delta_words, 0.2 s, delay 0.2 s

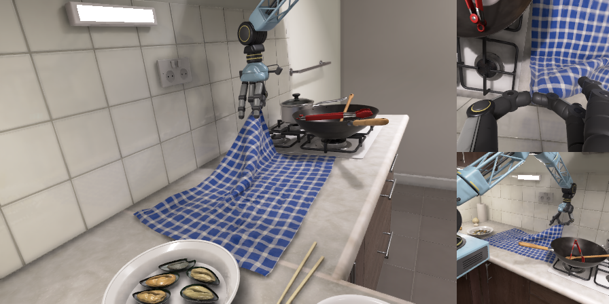R 93 205 1123, -1 100 -3, -46 -3 -89, 0, tips 0 -14 158, 30 95 176, 0 7 161, -30 95 177. Camera 390, -4 31 95, 99 12 0

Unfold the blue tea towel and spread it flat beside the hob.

R left 6 down 15 away 9 tipaway 2 ccw 3 open 1t500509495i500500500m500487492r500500500
